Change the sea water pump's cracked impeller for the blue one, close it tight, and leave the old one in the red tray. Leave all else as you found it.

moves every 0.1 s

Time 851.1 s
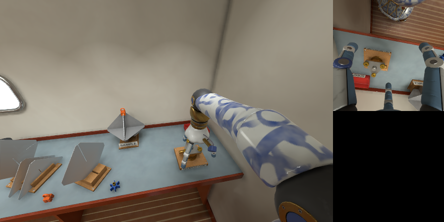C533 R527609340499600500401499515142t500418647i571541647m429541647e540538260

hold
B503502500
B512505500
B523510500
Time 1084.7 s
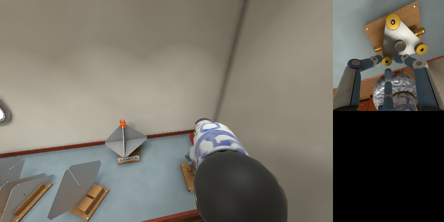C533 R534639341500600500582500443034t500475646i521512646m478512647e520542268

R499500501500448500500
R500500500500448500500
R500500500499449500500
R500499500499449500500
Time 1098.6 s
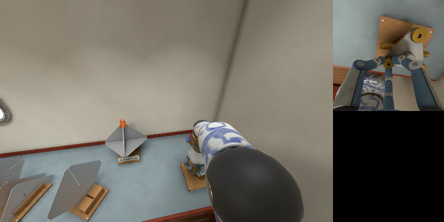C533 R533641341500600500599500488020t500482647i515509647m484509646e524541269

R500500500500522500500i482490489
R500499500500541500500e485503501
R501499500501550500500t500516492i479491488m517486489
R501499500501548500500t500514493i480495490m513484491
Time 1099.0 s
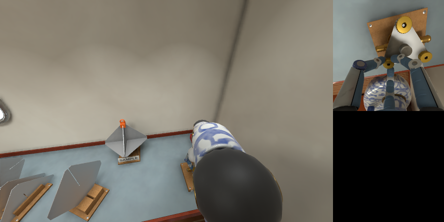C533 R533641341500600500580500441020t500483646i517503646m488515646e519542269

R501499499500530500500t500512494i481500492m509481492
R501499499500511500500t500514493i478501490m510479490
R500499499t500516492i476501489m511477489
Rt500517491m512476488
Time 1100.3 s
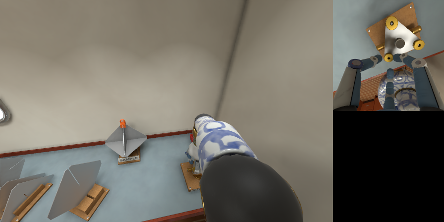C533 R533632341500600500576500435038t500472647i524510646m479517646e521541266

R500460497499458500500t500483499i514513500m483505500
R500460493499455500500t500483500i516512501m483507500
R501465483499453500500t500488500m488505500
R502472473499453500500t500493500m493503500
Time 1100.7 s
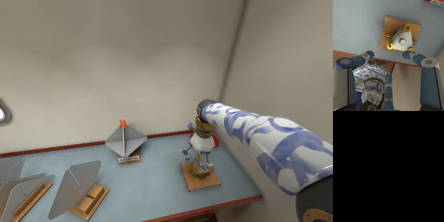C533 R533616336500600500600500498076t500454647i540523647m461523647e545537258

R503483465499454500500e582513483
R503492462500455500500e568518484
R502497467499463500500e549517488
R502499475499473500500m499500500e532514493
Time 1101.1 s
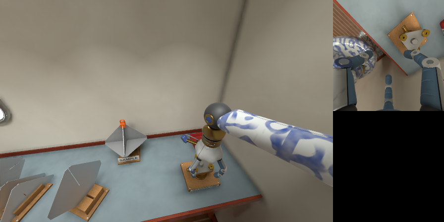C533 R535612321500600501584500555080t500452646i541523647m459524647e575544252

R500500486499485499500e516508497
hold
hold
hold
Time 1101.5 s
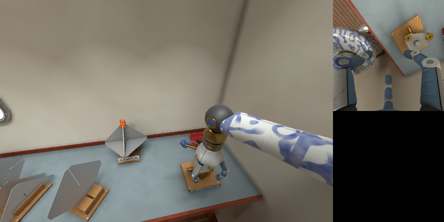C533 R535612319500600501579499561080t500452646i541523647m459524647e579546251

R507504508t500503500i497499499m502499500
R514507519t500508500i492496499m507496500
R521511528t500512500i489494500m510494500e493497514
R524514534t500512500i490494500m510494500e494498520
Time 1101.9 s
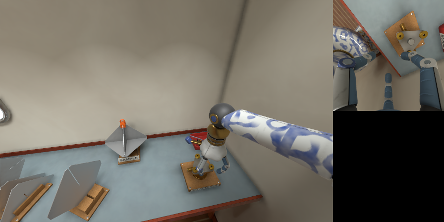C533 R542616328500600500579500561062t500461647i533519647m466520647e577545254

R526517536500500500500t500512500i490494500m511494500e494499524
R525522534t500502500i499499500m502499500e499503526
R521529530t500505499i493496498m507496498e506507526
R517533524t500502500i498499500m502499500e511510525
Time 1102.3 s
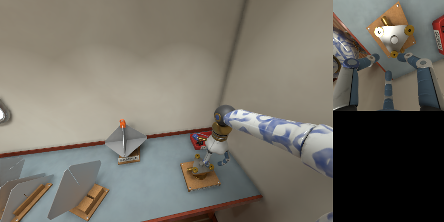C533 R552627342500600499579501561045t500469646i526515646m474515646e577547266

R510530515t500504500i496498500m504498500
R504524506t500502500i498499500m503499500
R501513501t500509497i489494496m511493496
R500504500t500501500i499499500m502499500
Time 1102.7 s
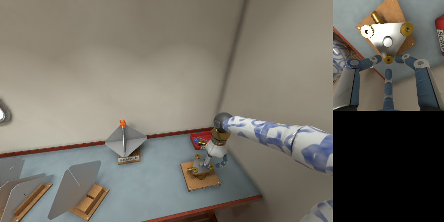C533 R554635345500600499579500561035t500474646i522513645m478513645e580550272

Rt500506498i493496497m507496497
Rt500497502i504502502m496503502
R500501500t500499501i501501502m499501502
R502506500t500501501i500500502m500500502
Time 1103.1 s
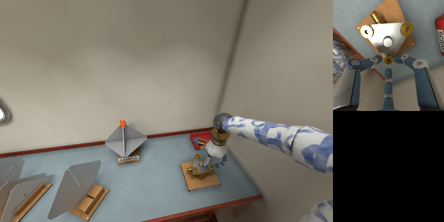C533 R554636345500600500579500561033t500475646i521512646m479512646e580549272

R503511499t500504501
R502511499i496498500m504497500
R500509499t500504500i497498500m504498500
R499506500t500506499i497498500m504498500
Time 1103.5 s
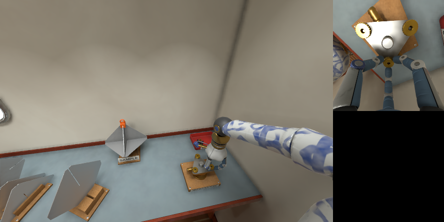C533 R555640345500600500579500561025t500479647i518510646m483510647e581550273

R500503500t500506500i499499500m499500500
Rt500501500m502499499
Rt500505497i491495496m510494495
Rt500511493i484491491m518490490
Rt500511494i486492492m516491492
Rt500510495i487493493m515493493
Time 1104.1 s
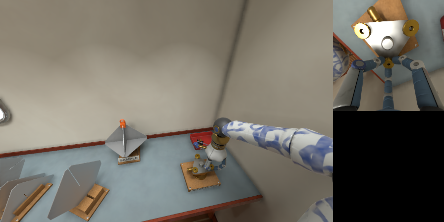C533 R555641345500600500579500561021t500482646i516509646m483509646e581551273

R500500500500503500500t500511495i486492493m516492492
R500500500500521500500t500510496i487493494m515493493
R501500500500541500500t500511495i485492492m517492491
R500500500501550500500i485494492m514491492
